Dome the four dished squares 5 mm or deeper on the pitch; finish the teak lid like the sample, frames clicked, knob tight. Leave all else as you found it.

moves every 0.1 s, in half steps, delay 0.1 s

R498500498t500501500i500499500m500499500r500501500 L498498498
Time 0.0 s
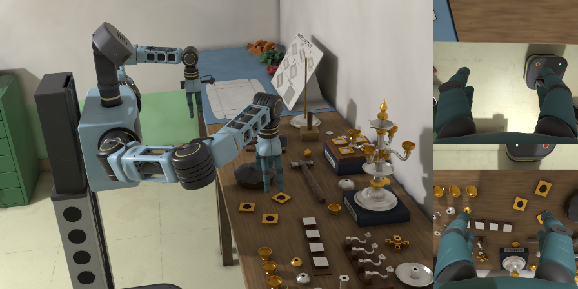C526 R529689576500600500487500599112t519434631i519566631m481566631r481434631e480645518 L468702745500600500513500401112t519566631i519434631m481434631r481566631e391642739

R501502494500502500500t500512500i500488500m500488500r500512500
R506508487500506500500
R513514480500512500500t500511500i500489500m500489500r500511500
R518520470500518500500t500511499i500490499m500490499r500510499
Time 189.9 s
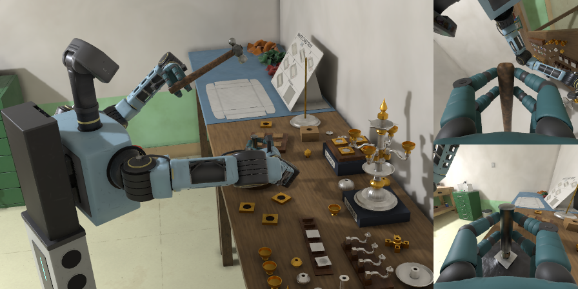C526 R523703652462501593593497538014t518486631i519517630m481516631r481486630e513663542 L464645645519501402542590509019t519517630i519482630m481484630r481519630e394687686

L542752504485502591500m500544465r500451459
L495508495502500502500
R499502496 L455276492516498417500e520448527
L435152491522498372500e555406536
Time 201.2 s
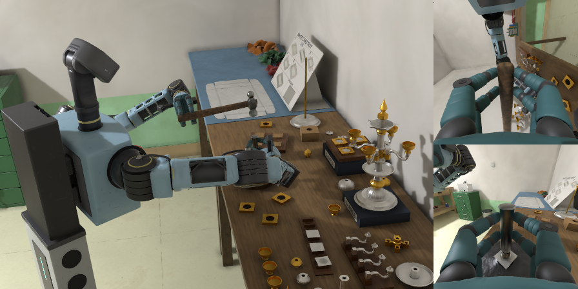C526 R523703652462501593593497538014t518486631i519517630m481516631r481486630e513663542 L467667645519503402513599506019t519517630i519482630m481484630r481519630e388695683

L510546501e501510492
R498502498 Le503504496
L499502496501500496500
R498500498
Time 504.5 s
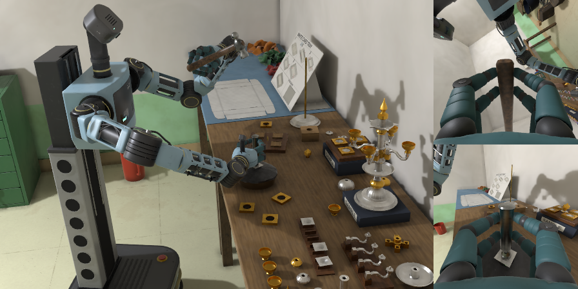C526 R523703653539505592592497461014t518486631i519517630m481516630r481485630e439662579 L476637690444502417544585472019t518517630i519482630m481483630r481518631e463693762

L547838466571500601500e420584521
L512638490529500538500e466534509
L474384514475500462500e525474495
R496502499 L451198531437498406500e576420474
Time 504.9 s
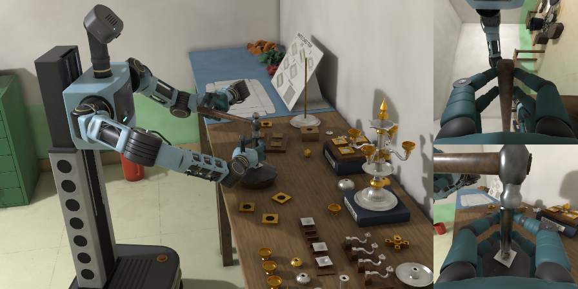C526 R523703653539505592592498461014t518486631i519517630m481516630r481485630e439662579 L483682685443500418499600501019t518517630i519482630m481482630r481517631e451706766

L447170535428500397500t500471483i500548461m500542467e595394457
L471368516468500455500e539460479
L509606491520500529500e466540515
R498504500 L543798470562500590500i500546462m500545465e417594533
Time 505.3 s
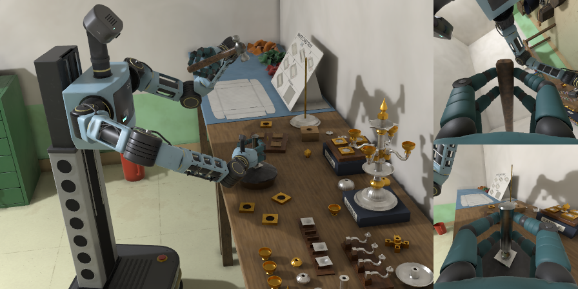C526 R523703653539505592592498461014t518486631i519517630m481516630r481485630e439662579 L476638689444502417544586473019t519517630i519482630m481484630r481518631e463693762

L547836468571500601500e420582521
L512638490529500540500e466532509
L476382515475500462500e525474495
L453198532437498406500e576420474
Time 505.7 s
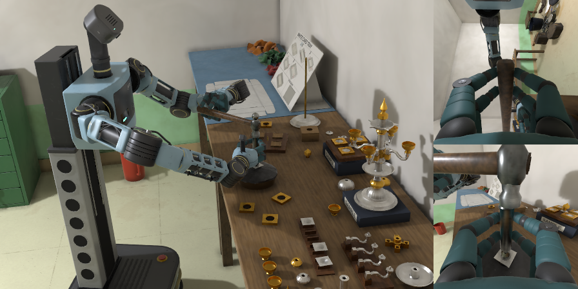C526 R523703653539505592592498461014t518486631i519517630m481516630r481485630e439662579 L483682685443501418499600501019t518517630i519482630m481482631r481517631e451706766

L447168535428500395500t499471484m500542467e595394455
L471366516468500455500e537460479
L509606491520500531500e464542515
L543798470562500590500t500470484m501545465e415594532
